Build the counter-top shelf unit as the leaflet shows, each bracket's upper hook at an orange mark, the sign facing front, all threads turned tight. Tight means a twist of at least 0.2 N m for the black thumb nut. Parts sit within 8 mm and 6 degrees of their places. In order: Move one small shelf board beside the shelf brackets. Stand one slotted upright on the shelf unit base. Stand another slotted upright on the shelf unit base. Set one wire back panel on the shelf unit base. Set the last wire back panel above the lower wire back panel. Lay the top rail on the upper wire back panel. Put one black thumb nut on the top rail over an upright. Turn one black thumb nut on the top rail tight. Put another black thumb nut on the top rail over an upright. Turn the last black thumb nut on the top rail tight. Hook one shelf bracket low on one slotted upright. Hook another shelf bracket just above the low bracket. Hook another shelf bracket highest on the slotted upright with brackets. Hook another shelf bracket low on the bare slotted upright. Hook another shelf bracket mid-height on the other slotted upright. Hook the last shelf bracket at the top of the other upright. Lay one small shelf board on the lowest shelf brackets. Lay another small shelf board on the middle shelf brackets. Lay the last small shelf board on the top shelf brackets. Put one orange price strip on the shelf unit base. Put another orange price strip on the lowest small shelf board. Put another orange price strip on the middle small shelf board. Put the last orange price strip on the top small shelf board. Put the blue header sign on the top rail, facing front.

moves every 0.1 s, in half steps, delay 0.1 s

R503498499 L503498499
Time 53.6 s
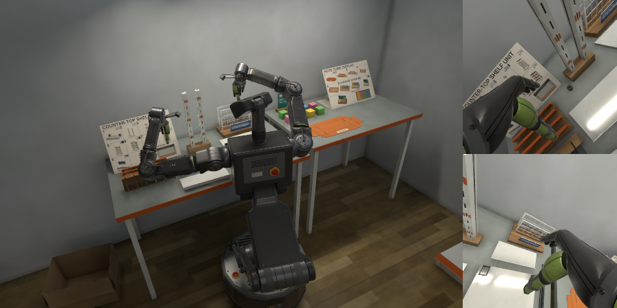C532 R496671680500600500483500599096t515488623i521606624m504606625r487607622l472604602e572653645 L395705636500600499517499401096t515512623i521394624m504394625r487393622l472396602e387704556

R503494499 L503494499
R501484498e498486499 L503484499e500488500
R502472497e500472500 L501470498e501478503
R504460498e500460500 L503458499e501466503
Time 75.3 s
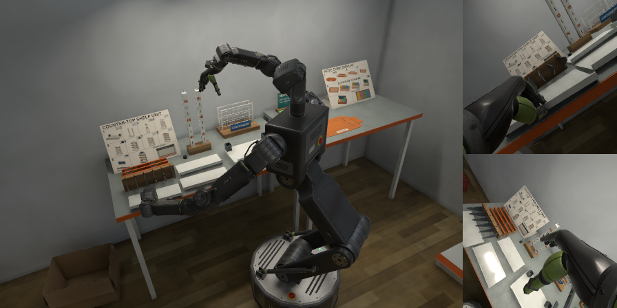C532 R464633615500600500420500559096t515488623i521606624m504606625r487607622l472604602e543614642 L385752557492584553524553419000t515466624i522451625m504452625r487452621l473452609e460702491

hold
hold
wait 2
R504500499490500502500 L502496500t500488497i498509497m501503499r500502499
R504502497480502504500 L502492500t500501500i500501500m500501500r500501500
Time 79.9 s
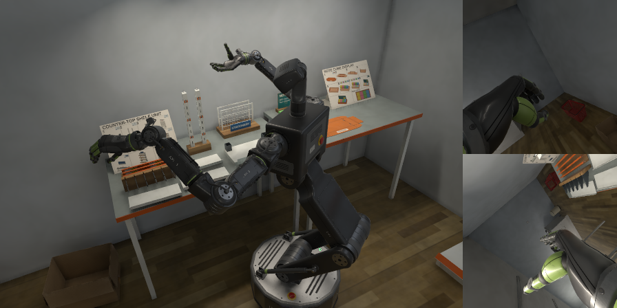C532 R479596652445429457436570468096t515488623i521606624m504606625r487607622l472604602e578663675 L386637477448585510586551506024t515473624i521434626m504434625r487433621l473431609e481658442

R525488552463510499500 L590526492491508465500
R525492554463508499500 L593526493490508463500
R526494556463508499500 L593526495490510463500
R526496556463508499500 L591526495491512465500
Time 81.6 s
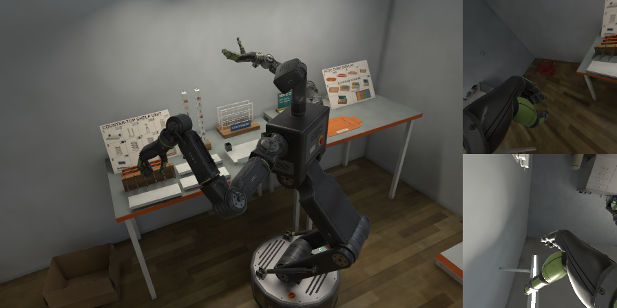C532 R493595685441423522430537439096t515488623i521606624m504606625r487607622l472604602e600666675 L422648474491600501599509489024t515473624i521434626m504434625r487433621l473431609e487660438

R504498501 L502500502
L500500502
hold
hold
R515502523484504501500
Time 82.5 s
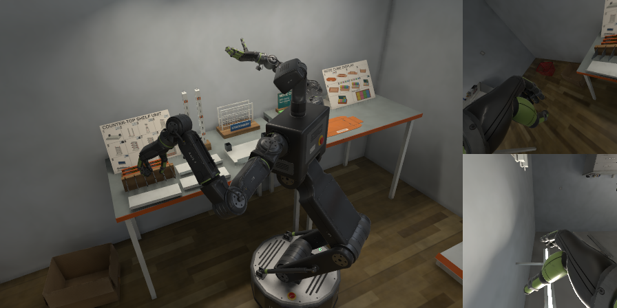C532 R500598697443431544426520435096t515488623i521606624m504606625r487607622l472604602e608665673 L422648474491600501599509489024t515473624i521434626m504434625r487433621l473431609e487660438

R537520552464508501500
R537522550464508501500
R539522549464510501500
R540524547464510501500
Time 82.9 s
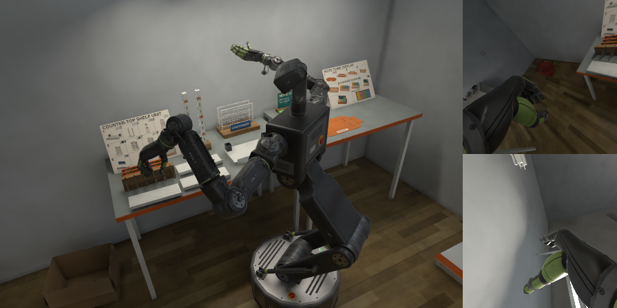C532 R509604710447448567422500438096t515488623i521606624m504606625r487607622l472604602e617661671 L422648474491600501599509489024t515473624i521434626m504434625r487433621l473431609e487660438

R541524542464508503500
R539526539466508503500
R536526535468508503500
R536524533470508504500
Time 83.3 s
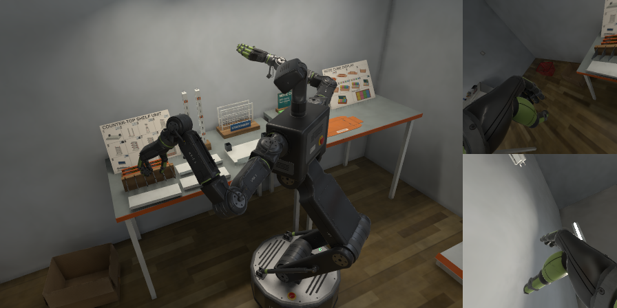C532 R516610718452463579419485444096t515488623i521606624m504606625r487607622l472604602e625657667 L422648474491600501599509489024t515473624i521434626m504434625r487433621l473431609e487660438

R535528530470508504500
R535530530470508502500
R539532531466510503500
R541536530464510503500
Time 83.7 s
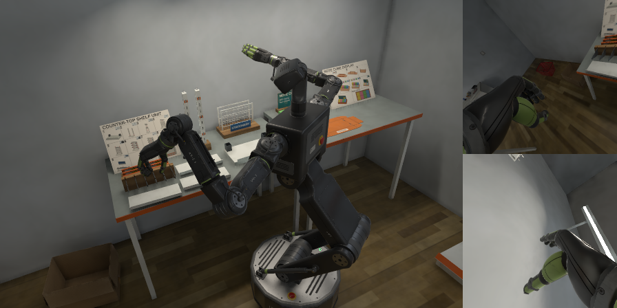C532 R526617725459484590416468456096t515488623i521606624m504606625r487607622l472604602e631656664 L422648474491600501599509489024t515473624i521434626m504434625r487433621l473431609e487660438

R543540528462510504500
R544540526462510504500
R543538522464512503500
R545538519464512505500
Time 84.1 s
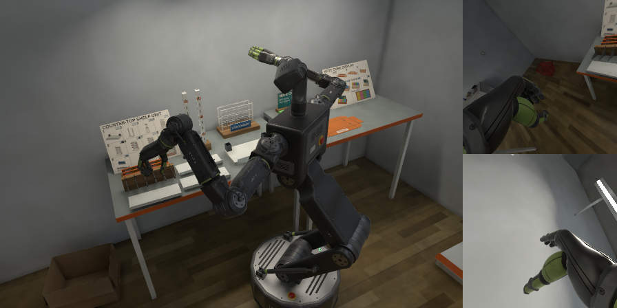C532 R535627731467508594414456473096t515488623i521606624m504606625r487607622l472604602e636658661 L422648474491600501599509489024t515473624i521434626m504434625r487433621l473431609e487660438

R546536517465512507500
R548538513464512505500
R547540509464514505500
R546538507465514507500
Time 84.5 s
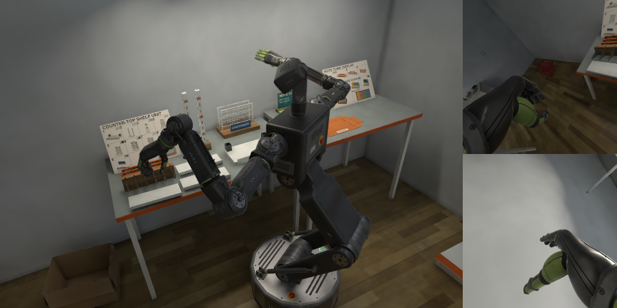C532 R545635733474529592415449491096t515488623i521606624m504606625r487607622l472604602e640661658 L422648474491600501599509489024t515473624i521434626m504434625r487433621l473431609e487660438

R546538507465514507500
R546538503464514505500
R545538499464516505500e506530491
R546538495467516507500e501542494
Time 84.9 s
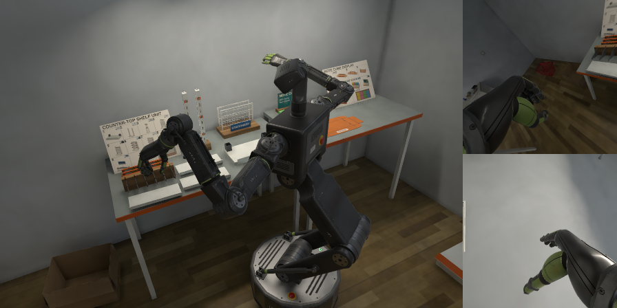C532 R557646733482554583418445518096t515488623i521606624m504606625r487607622l472604602e643665655 L422649474491600501599509489024t515473624i521434626m504434625r487433621l473431609e487660438

R545536493467516507500e506526491
R545536491466516505500e510514488
R544536485466518505500e510512488
R543532483467518507500
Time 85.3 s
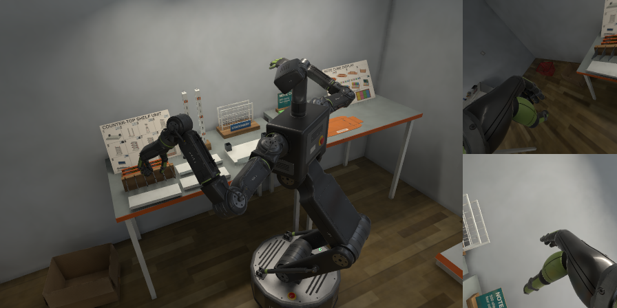C532 R566653731488570571423448538096t515488623i521606624m504606625r487607622l472604602e645670652 L422648474491600501599509489024t515473624i521434626m504434625r487433621l473431609e487660438

R543534481467518507500
R542532477466518505500
R541528473466520505500
R541528473468520505500
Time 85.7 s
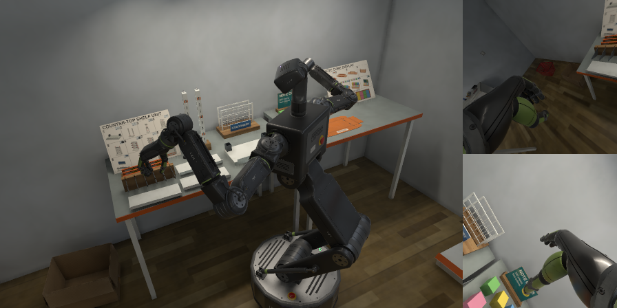C532 R577662724493586550434458563096t515488623i521606624m504606625r487607622l472604602e648672649 L423648474491600501599509489024t515473624i521434626m504434625r487433621l473431609e488660438

R541528469468520505500
R540526467468520505500e506510491
R537522464468522505500e503514493
R537520462468522505500
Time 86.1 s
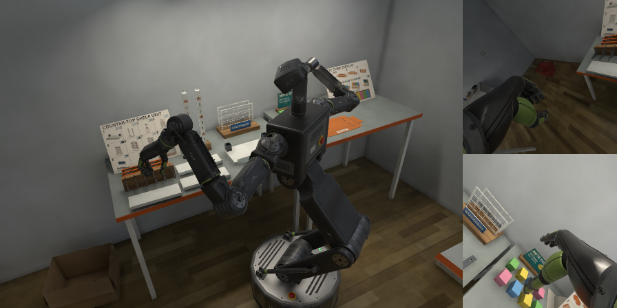C532 R586668715496595529447473580096t515488623i521606624m504606625r487607622l472604602e649674647 L423648474491600501599509489024t515473624i521434626m504434625r487433621l473431609e487660438

R535520460468522503500
R533520461470520502500
R526514468476516503500
R518510478484512501500
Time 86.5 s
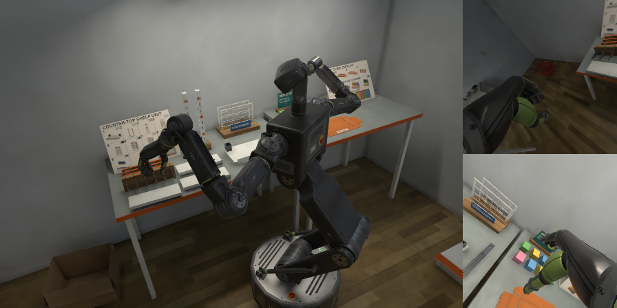C532 R592672707496599511459489590096t515488623i521606624m504606625r487607622l472604602e651675644 L423648474491600501599509489024t515473624i521434626m504434625r487433621l473431609e487660438

R508506488490506500500
R502502498496502499500
hold
hold
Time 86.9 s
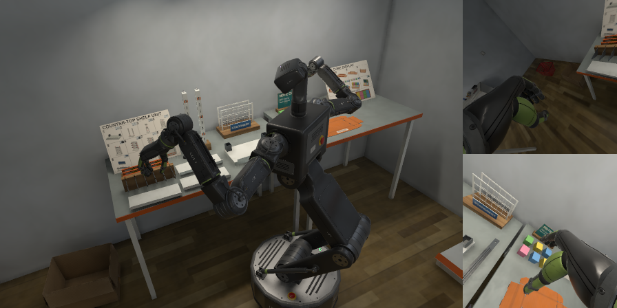C532 R593673706497600508460491591096t515488623i521606624m504606625r487607622l472604602e651675644 L423648474491600501599509489024t515473624i521434626m504434625r487433621l473431609e487660438

hold
hold
R496500503 L498500500
R495500503 L496502501
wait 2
